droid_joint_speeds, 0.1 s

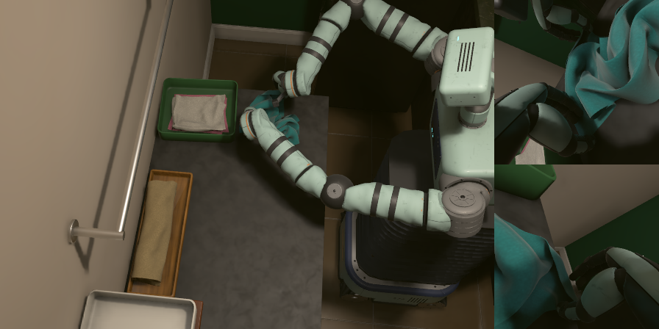R joints 99 56 -93 100 110 -123 166, 545 -241 14, -11 -9 -99, 51 -86 2, 33, tips 13 16 104, 18 62 106, 3 62 105. L joints 89 11 -50 42 101 -71 -33, 646 -94 13, 23 1 -97, -5 100 0, 29, tips 13 -19 104, 17 -62 105, 4 -60 105. Torso joints 183. Base. Camera 584 797 1471, 3 -46 -89, -100 -9 2

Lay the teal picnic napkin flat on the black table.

[0.00, 0.00, 0.00, 0.00, 0.00, 0.00, 0.00, 0.70, 0.000, 0.012, 0.000, 0.000, -0.023, 0.000, 0.000, -0.018, 0.000, 0.00, 0.00, 0.00, 0.00, 0.00, 0.00, 0.00, 0.73, 0.001, -0.015, 0.000, 0.000, 0.000, 0.000, 0.000, 0.019, 0.000, 0.000, 0.000, 0.000, 0.00]
